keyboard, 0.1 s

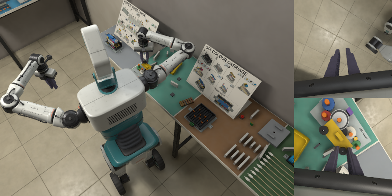R -84 1250 1183, 0 100 1, -99 0 11, 24. L -687 1213 952, 0 100 0, 98 0 -22, 19. Base. Camera 2150, -5 82 57, 100 6 0

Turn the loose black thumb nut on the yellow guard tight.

R> e12 x24
